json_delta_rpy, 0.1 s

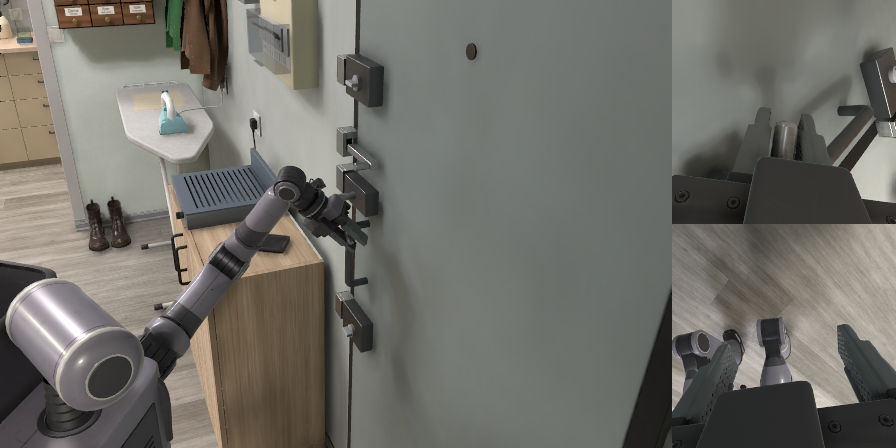R 377 -251 837, 0 0 -100, 0 -100 0, 94. L 422 555 1077, 65 26 -71, -76 13 -64, 26. Camera 676 -626 1752, -22 86 -46, 97 25 1

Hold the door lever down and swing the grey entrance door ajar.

{"left": {"position": {"x": -4.2, "y": -4.1, "z": 0.0}, "rotation": {"roll": 0.2, "pitch": -0.1, "yaw": 0.7}, "grip": 0.00}}
